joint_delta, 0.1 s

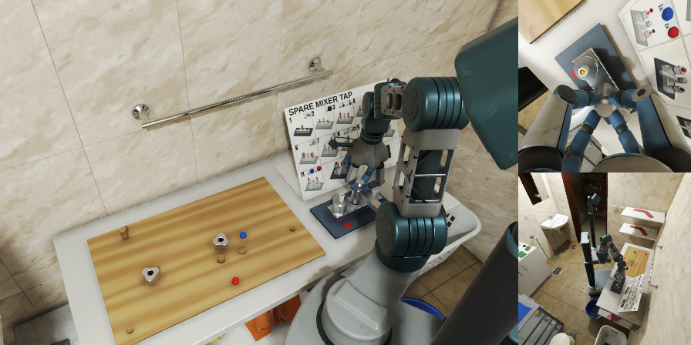R joints 103 -44 7 123 0 50 51, 180 -428 126, -1 0 -100, -35 -94 0, 25, tips 0 -22 157, 22 0 157, 0 22 157, -22 0 156. Torso joints 595. Base. Camera 55 463 916, 34 -66 -67, -88 -47 2

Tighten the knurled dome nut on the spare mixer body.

R479532493505495501777485t500514493i478500488m500477488r520500489
